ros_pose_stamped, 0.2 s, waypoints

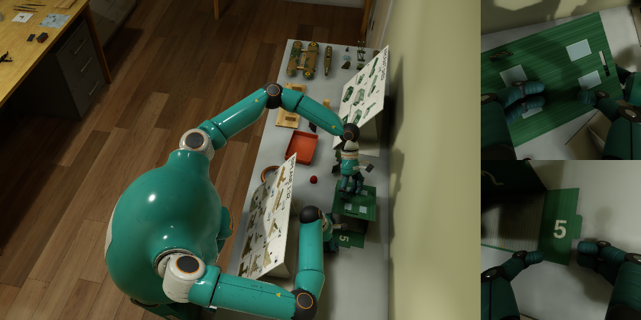R 542 51 19, 46 21 -86, -6 -96 -26, 45, tips 0 -31 129, 12 30 130, -12 30 131. L 606 168 99, 8 -54 -84, -62 -68 38, 45, tips 0 32 130, 12 -30 131, -12 -30 129. Base. Camera 243 -774 1393, -2 65 -76, 100 1 -2
right_pose: {position: {x: 0.5424, y: 0.0506, z: 0.0189}, orientation: {x: -0.963, y: 0.060, z: -0.232, w: 0.123}}
right_gripper: {position: 0.0447}
right_thumb: {thumb_x: 0.0000, thumb_y: -0.0314, thumb_z: 0.1294}
right_index: {index_x: 0.0115, index_y: 0.0305, index_z: 0.1304}
right_middle: {middle_x: -0.0115, middle_y: 0.0302, middle_z: 0.1306}
left_pose: {position: {x: 0.6059, y: 0.1677, z: 0.0988}, orientation: {x: 0.909, y: -0.305, z: 0.129, w: 0.254}}
left_gripper: {position: 0.0445}
left_thumb: {thumb_x: 0.0000, thumb_y: 0.0316, thumb_z: 0.1297}
left_index: {index_x: 0.0115, index_y: -0.0302, index_z: 0.1306}
left_middle: {middle_x: -0.0115, middle_y: -0.0299, middle_z: 0.1294}
base: {forward: 0.0000, left: 0.0000, turn_left: 0.000}

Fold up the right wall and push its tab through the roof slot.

right_pose: {position: {x: 0.5454, y: 0.0543, z: 0.0085}, orientation: {x: -0.964, y: 0.078, z: -0.226, w: 0.117}}
right_gripper: {position: 0.0453}
right_thumb: {thumb_x: 0.0000, thumb_y: -0.0314, thumb_z: 0.1293}
right_index: {index_x: 0.0115, index_y: 0.0316, index_z: 0.1303}
right_middle: {middle_x: -0.0115, middle_y: 0.0310, middle_z: 0.1308}
left_pose: {position: {x: 0.6052, y: 0.1683, z: 0.0856}, orientation: {x: 0.905, y: -0.310, z: 0.121, w: 0.265}}
left_gripper: {position: 0.0563}
left_thumb: {thumb_x: 0.0000, thumb_y: 0.0313, thumb_z: 0.1300}
left_index: {index_x: 0.0115, index_y: -0.0301, index_z: 0.1304}
left_middle: {middle_x: -0.0115, middle_y: -0.0532, middle_z: 0.1364}
base: {forward: 0.0000, left: 0.0002, turn_left: 0.000}
